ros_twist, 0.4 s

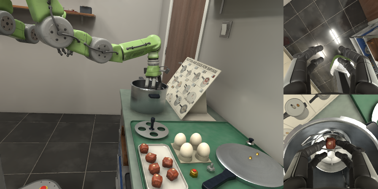R 602 -285 94, 4 -14 -99, -96 -28 0, 24, tips 18 -20 147, 18 20 147, -18 20 146, -18 -18 146. L 465 436 193, 19 7 -98, 33 -94 0, 40, tips 18 28 147, 18 -28 146, -18 -28 146, -18 28 146. Base. Camera -147 -869 409, 70 63 -33, 69 -72 10

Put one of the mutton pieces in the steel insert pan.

right_twist: {linear: {x: 0.000, y: 0.003, z: -0.055}, angular: {x: 0.00, y: 0.00, z: 0.00}}
right_gripper: {position: 0.020}
right_thumb: {thumb_x: 0.000, thumb_y: 0.000, thumb_z: 0.000}
right_index: {index_x: 0.000, index_y: 0.000, index_z: 0.000}
right_middle: {middle_x: 0.000, middle_y: 0.000, middle_z: 0.000}
right_ring: {ring_x: 0.000, ring_y: 0.000, ring_z: 0.000}
left_twist: {linear: {x: 0.000, y: 0.000, z: 0.000}, angular: {x: 0.00, y: 0.00, z: 0.00}}
left_gripper: {position: 0.040}
left_thumb: {thumb_x: 0.000, thumb_y: 0.000, thumb_z: 0.000}
left_index: {index_x: 0.000, index_y: 0.000, index_z: 0.000}
left_middle: {middle_x: 0.000, middle_y: 0.000, middle_z: 0.000}
left_ring: {ring_x: 0.000, ring_y: 0.000, ring_z: 0.000}
cmd_vel: {linear: {x: 0.000, y: 0.000}, angular: {z: 0.000}}
